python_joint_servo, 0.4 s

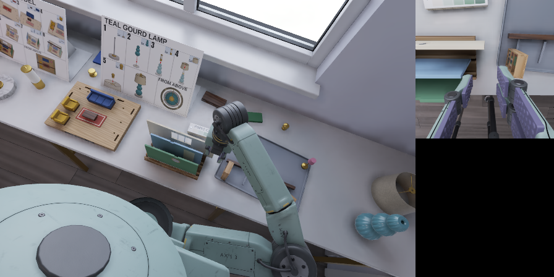R joints 86 104 -64 130 -62 100 49, 531 -93 172, 0 1 -100, 0 -100 -1, 34. Torso joints 578. Base. Camera 211 -86 911, 44 4 -90, 34 -93 12
arm.servo_j([1.507, 1.818, -1.111, 2.271, -1.074, 1.737, 0.863])
arm.gripper.move(0.034)
torso.move(0.578)
base.move(0.000, 0.000, 0.000)

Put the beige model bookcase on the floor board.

arm.servo_j([1.652, 1.787, -1.220, 2.251, -1.181, 1.692, 0.752])
